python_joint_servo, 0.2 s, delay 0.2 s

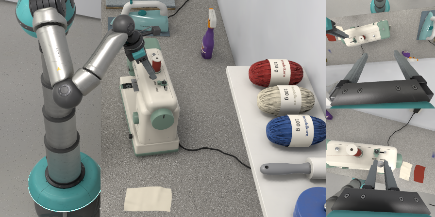R joints 15 59 -5 140 -121 100 37, 355 -248 355, 45 5 -89, 14 -99 1, 18. L joints 129 8 -103 71 128 -97 61, 400 -26 571, 0 0 -100, 0 100 0, 80. Torso joints 538. Camera 197 -1517 1472, 11 70 -71, 99 -8 8
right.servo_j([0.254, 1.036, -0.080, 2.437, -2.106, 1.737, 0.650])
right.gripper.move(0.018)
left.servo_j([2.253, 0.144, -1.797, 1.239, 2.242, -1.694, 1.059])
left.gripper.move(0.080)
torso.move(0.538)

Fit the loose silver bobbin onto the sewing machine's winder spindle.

right.servo_j([0.414, 1.010, -0.259, 2.412, -2.139, 1.749, 0.722])
right.gripper.move(0.000)
left.servo_j([2.253, 0.144, -1.796, 1.235, 2.243, -1.696, 1.058])
